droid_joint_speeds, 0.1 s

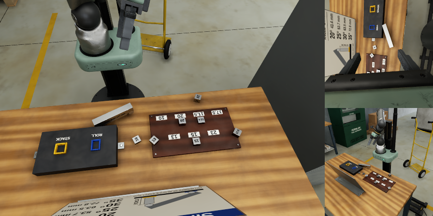R joints -34 -1 5 102 -30 76 -49, 424 174 1125, 37 -32 -87, -93 -14 -34, 89. Torso joints 420. Camera 855 223 1446, -54 7 -84, 12 99 1

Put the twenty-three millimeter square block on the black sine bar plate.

[-0.13, 0.23, 0.15, 0.13, -0.02, -0.24, 0.16, 0.26, 0.000]
